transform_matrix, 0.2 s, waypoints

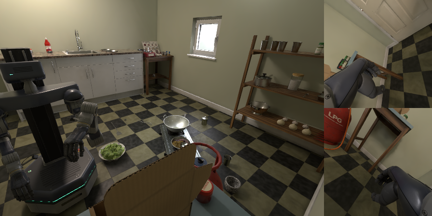R 320 -170 399, 34 3 -94, 94 9 34, 31, tips 15 24 124, 21 69 126, 4 70 126, -13 70 121, -28 72 109. L 563 66 709, 33 -9 -94, -41 88 -23, 33, tips 15 -23 124, 21 -71 126, 4 -71 125, -13 -72 122, -28 -74 109. Base. Camera 1228 -16 1241, -65 62 -44, 68 74 3
right matrix: -0.095 0.936 0.338 0.320 0.996 0.089 0.033 -0.170 0.001 0.339 -0.941 0.399; gripper: 0.031; thumb: 0.015 0.024 0.124; index: 0.021 0.069 0.126; middle: 0.004 0.070 0.126; ring: -0.013 0.070 0.121; little: -0.028 0.072 0.109
left matrix: -0.849 -0.414 0.327 0.563 -0.464 0.882 -0.088 0.066 -0.252 -0.226 -0.941 0.709; gripper: 0.033; thumb: 0.015 -0.023 0.124; index: 0.021 -0.071 0.126; middle: 0.004 -0.071 0.125; ring: -0.013 -0.072 0.122; little: -0.028 -0.074 0.109
base: 0.000 0.000 0.000

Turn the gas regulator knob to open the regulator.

right matrix: -0.095 0.936 0.338 0.320 0.996 0.089 0.032 -0.170 0.000 0.339 -0.941 0.399; gripper: 0.030; middle: 0.004 0.070 0.125; ring: -0.013 0.069 0.121; little: -0.028 0.071 0.109
left matrix: -0.850 -0.414 0.327 0.564 -0.464 0.882 -0.088 0.066 -0.252 -0.227 -0.941 0.709; thumb: 0.014 -0.022 0.124
base: 0.058 0.017 0.022
